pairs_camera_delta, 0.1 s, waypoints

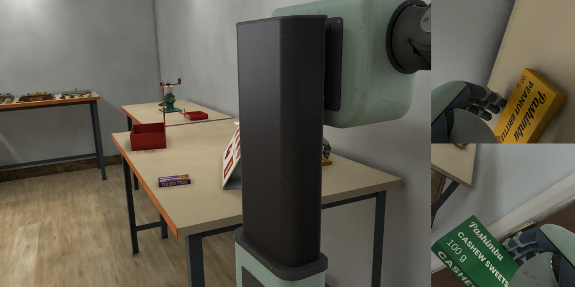R 691 -82 728, 4 97 23, 23 -24 94, 53, tips 13 8 105, 17 76 107, 3 72 106, -11 72 103. L 406 54 1548, -6 85 53, -96 10 -27, 68, tips 13 0 105, 18 -79 106, 4 -82 105, -11 -81 102. Base. Camera 470, -5 -97 -25

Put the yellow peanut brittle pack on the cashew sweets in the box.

R: position x=-1 y=-1 z=+0 rotation rx=+0.1 ry=+0.0 rz=-0.1 grip=-15 thumb thumb_x=-1 thumb_y=+10 thumb_z=-1 index index_x=+0 index_y=+1 index_z=+0 middle middle_x=+1 middle_y=-9 middle_z=-2 ring ring_x=+0 ring_y=-2 ring_z=+0 | L: position x=+0 y=+3 z=+1 rotation rx=+0.1 ry=+0.0 rz=-0.2 grip=-10 thumb thumb_x=+0 thumb_y=-5 thumb_z=+0 index index_x=+0 index_y=+4 index_z=+0 middle middle_x=+0 middle_y=+7 middle_z=+0 ring ring_x=+0 ring_y=+7 ring_z=+0 | base forward=+0 left=+0 turn_left=+0.0
